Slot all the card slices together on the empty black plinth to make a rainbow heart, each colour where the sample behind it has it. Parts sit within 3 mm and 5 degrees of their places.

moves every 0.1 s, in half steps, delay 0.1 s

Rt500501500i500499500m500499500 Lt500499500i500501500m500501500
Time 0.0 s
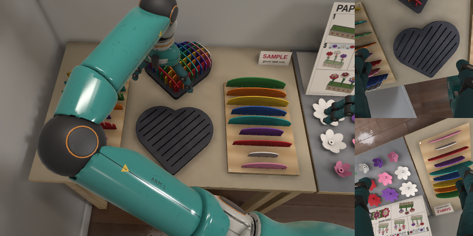C562 R601630317499600500405499531126t500425646i512574647m488574647e666607300 L493654358500600499595500469126t500575645i512426647m488426647e465595289

R500500500500508500500t500509500i500491500m500491500e503490493 L500500500500490500500t500491500i500509500m500509500
R500500500500522500500t500512500i500488500m500488500e508476485 L500500500500474500500t500488500i500512500m500512500
R500500500500542500500t500511500i500489500m500489500e512454470 L500500500500452500500t500489500i500511500m500511500e496504501
R500500498500562500500t500508499i500490499m500490499e514436456 L500500500500430500500t500492500i500511500m500511500
R500500500500576500500t500506500i500489500m500489500e508446460 L500502500500416498500t500493500i500511500m500511500e500500500
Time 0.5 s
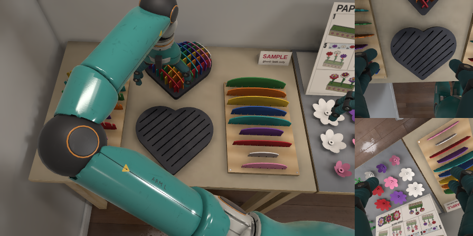C562 R601630317500600500419500559104t500439646i512559647m488559647e668598294 L493654359500600499600500504105t500562646i512440647m488440647e466594289

R502498500502582500500t500506500i500489500m500489500 L500500498500410498500t500494500i500511500m500511500e496506501
R500500500502584500500t500506500i500488500m500488500 L500500500500410500500t500494500i500511500m500511500e500502500
R500500500500584500500t500507500i500489500m500489500 L500500500498408500500t500494500i500511500m500511500e498500500
R502500500500582502500t500508500i500489500m500489500e501486490 L500498500500410498500t500493500i500511500m500511500e496502501
R500500500502580500500t500508500i500488500m500488500 L500500500500412500500t500492500i500511500m500511500e498502498
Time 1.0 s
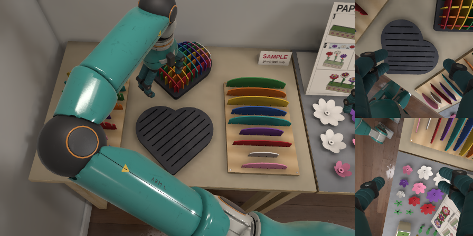C562 R602630317500600501493499600074t500450646i512541647m488541647e669590288 L493654358501600500555500583076t500551646i512458647m488458647e465595289

R500502500500566500500t500509500i500488500m500488500 L500500500500426500500t500491500i500512500m500512500
R500498500500546500500t500509500i500488500m500488500 L500500500500448500500t500491500i500512500m500512500e498504500
R500500500500526500500t500509500i500488500m500488500 L500500500500470500500t500491500i500512500m500512500e491514505
Rt500511500i500487500m500487500 L500500500500488500500t500491500i500513500m500513500
Rt500512500i500487500m500487500 Lt500489500i500513500m500513500
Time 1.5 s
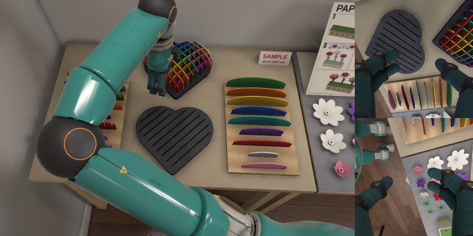C562 R601630317500600500524500597046t500462646i512525647m488525647e668588286 L493654358501600500523500597048t500539646i512474647m488474647e464596289

Rt500512500i500488500m500488500 Lt500488500i500513500m500513500
Rt500513500i500494500m500494500 Lt500487499i500506499m500506499
Rt500513500i500495500m500495500 Lt500487499i500505499m500505499
Rt500513500 Lt500487500
Rt500506498i500494498m500494498 Lt500496499i500504499m500504499
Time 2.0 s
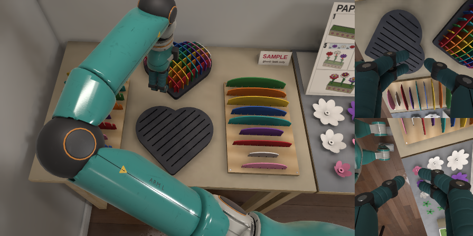C562 R601630317500600501523499597015t500481646i512514647m488514647e668588286 L493654358500600500523500597018t500520646i512486646m488486646e464596289

Rt500503499i500499499m500499499 Lt500499500i500501500m500501500 B500501501
Rt500502500 Lt500496499i500502500m500502500 B499505505
Ri500502501m500502501 Lt500483494i500510496m500510496 B499512511
L496502501t500496500i500500501m500500501 B498519517
Lt500493497i500506498m500506498 B497525522
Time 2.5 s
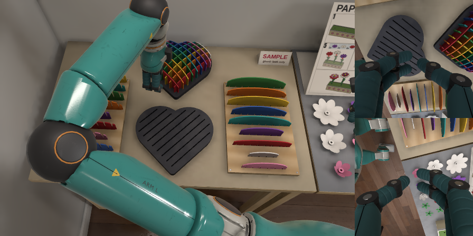C562 R594630319500600501520499598010t500486646i512513647m488513647e662588290 L485653357500600500520500598000t500508642i512492644m488492644e458595287

Lt500506503i500495502m500495502 B496529527
Lm500496501 B496532529
B496533530
Lt500502501 B496532529
B496529527
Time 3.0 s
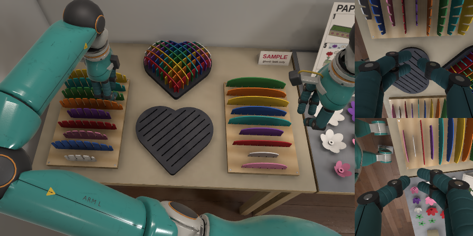C562 R566630323500600500509500600010t500486646i512513647m488513647e637588302 L453654349501600500509500600009t500514645i512488646m488488646e435596276

B497525524
B498520520
B498515514
B499508507
hold
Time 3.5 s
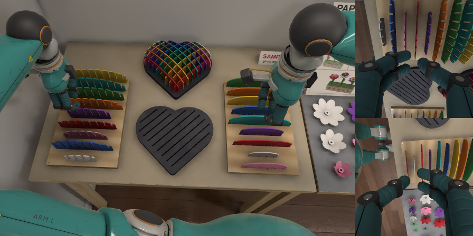C562 R550630324500600501503499600010t500486646i512513647m488513647e622588308 L435654343501600500503500600010t500514645i512488646m488488646e422596269

hold
hold
hold
hold
hold
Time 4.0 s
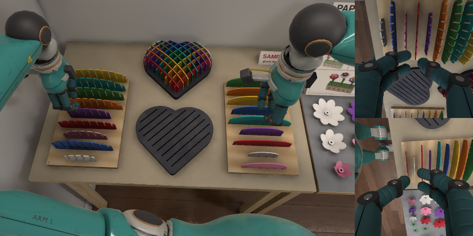C562 R551630324500600501503499600010t500486646i512513647m488513647e622588308 L436654343500600500503500600010t500514645i512488646m488488646e422596269

hold
R505512518 L497514508498500500500
R509526537 L495534519
R515544562502500500500 L491558534496500501500
R520554580 L486574542494500501500
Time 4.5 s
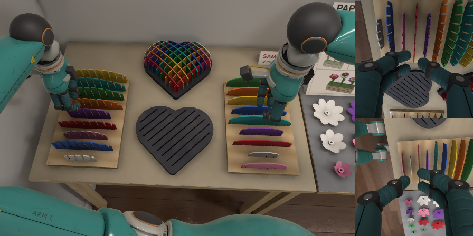C562 R553636332500600501503499600010t500486646i512513647m488513647e623592311 L435661347500600498503502600010t500514645i512488646m488488646e420600275

R519550572502500500500 L489566536494498501500
R512536555 L493548523
R510530543e501514508 L496538517498500500500
R512530541 L496536515
R514538557502500500500 L494538513
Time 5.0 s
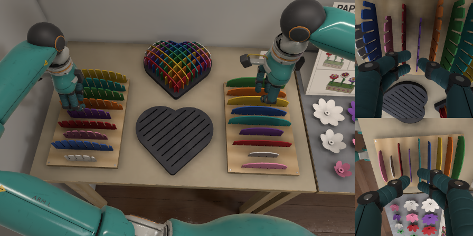C562 R557647348500600502503498600010t500486646i512513647m488513647e624599315 L433675353500600494503506600010t500514645i512488646m488488646e416613284

R520554580504500501500 L497538510e512486510
R524564594 L501530506e509488507
R524568598504500499500 L502514502
R522568598 L500504500500500500500
R522566594
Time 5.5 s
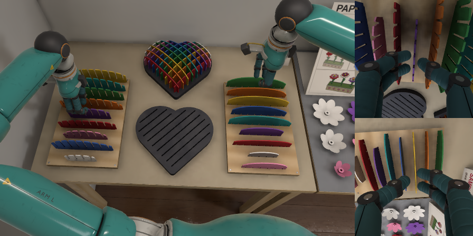C562 R563666376500600504503496600010t500486646i512513647m488513647e620612322 L432681355500600494503506600010t500514645i512488646m488488646e417612286

R520554580504500499500e468536519
R515538559
R509522533
R504510512
hold
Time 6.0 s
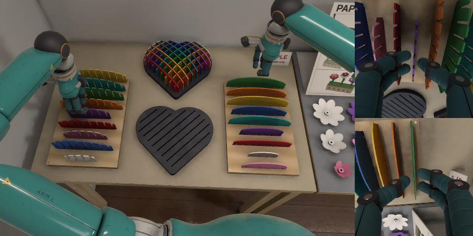C562 R566673387500600505503495600010t500486646i512513647m488513647e614619326 L432681355500600494503506600010t500514645i512488646m488488646e417611286

hold
hold
L502510500
L502518500498500500500
L500520500
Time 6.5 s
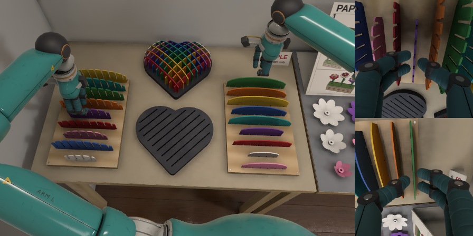C562 R566673387501600506503494600010t500486646i512513647m488513647e614619326 L432683354500600493503507600010t500514645i512488646m488488646e418611286

L500516500
L500514502
L500512500
L500508500
hold
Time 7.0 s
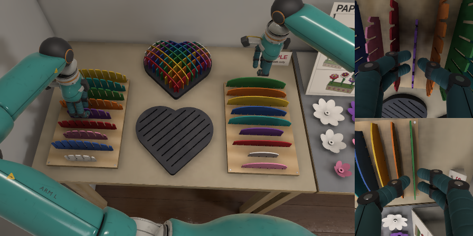C562 R566673387500600506503494600010t500486646i512513647m488513647e614619326 L432687354500600493503507600010t500514645i512488646m488488646e418611287

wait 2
Lt500495500i500504500m500504500
hold
Lt500495500i500505500m500504500
Lt500495500i500505500m500505500
Lt500499500i500505500
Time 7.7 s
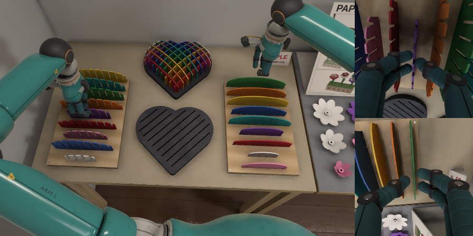C562 R566673387500600506503494600010t500486646i512513647m488513647e614619326 L432687354500600493503507600002t500510646i512491647m488491646e418611287

Li500501500m500501500
Lt500490495i500507497m500507497
Lt500479489i500514493m500513493
Lt500474484i500519489m500518490
R500500502 Lm500518490
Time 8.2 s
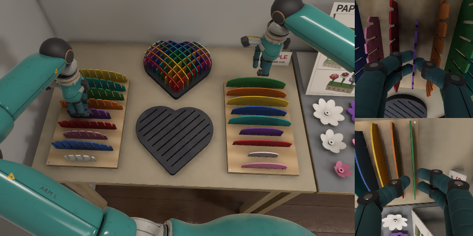C562 R566673387500600506503494600010t500486646i512513647m488513647e614619326 L432687354500600493503507600000t500508645i512493647m488493646e418611287

Li500520489m500519490
Lt500476486i500520490
L500492500
L500478500
L500456500
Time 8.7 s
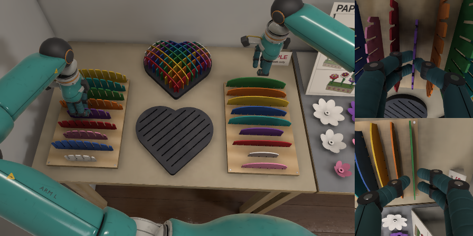C562 R566673387500600506503494600010t500486646i512513647m488513647e614619326 L432686354500600493503507600000t500507645i512493646m488493646e418611287

L500432500
L508418499500496500500
L524414497498492500500
L553432492496480501500
L589466489496464503500
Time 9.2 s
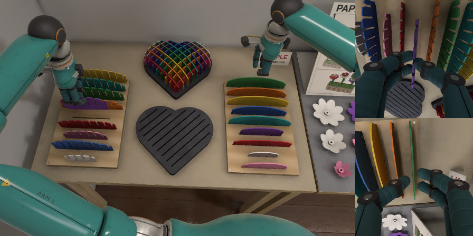C562 R566673387501600506503494600010t500486646i512513647m488513647e614619326 L436666354500600493497507600000t500507645i512493646m488493646e422603285

L611490488496454503500
L618498489496452503500e550456521
L618502489496452501500e539480529
L617502487496452501500e529494534
L611506488496452501500e530500538
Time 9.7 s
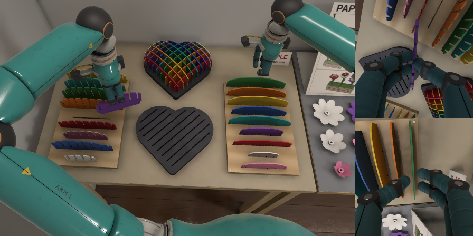C562 R566673387501600506503494600010t500486646i512513647m488513647e614619326 L467664351500599489456510589000t500507645i512493646m488493646e434593292

L605514489496452501500e532500538
L582534492498464500500e522512537
L544558498500484498500e507522531
L514568500500496498500e494528525
L502558500e490526518
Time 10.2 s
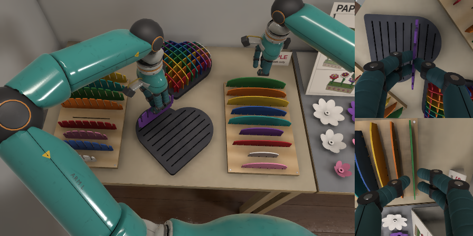C562 R566673387501600506503494600010t500486646i512513647m488513647e614619326 L488673348502599487431511572000t500507645i512493646m488493646e439597302

L500536500
L500514500
L500502500
hold
hold
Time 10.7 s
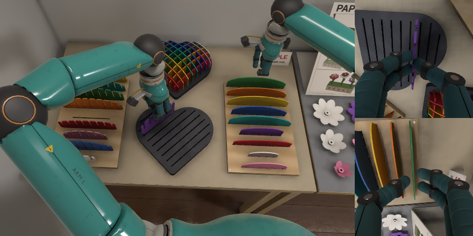C562 R566673387500600506503494600010t500486646i512513647m488513647e614619326 L488680348502599487431511572000t500507645i512493646m488493646e439598303

L498502500
L498508500
L496510501
L496510501498500498500
L496512501
L498510500
